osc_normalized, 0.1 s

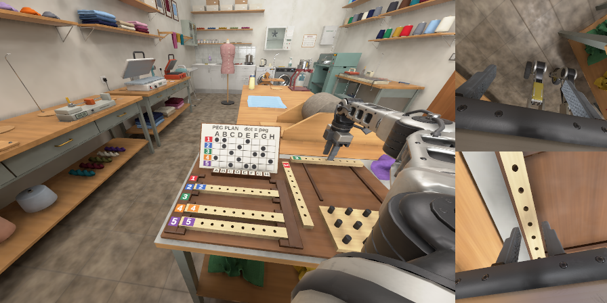R 296 -729 65, 0 1 -100, -73 68 0, 36. L 333 228 183, 0 0 -100, 0 -100 0, 110. Base. Head -36 33. Camera 112 -52 437, 68 -49 -55, -59 -81 0

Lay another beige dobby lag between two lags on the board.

[0.000, 0.000, 0.000, 0.000, 0.000, 0.000, 0.35, 0.000, 0.000, 0.000, 0.000, 0.000, 0.000, -1.00, 0.000, 0.000, 0.000, 0.000, 0.000]
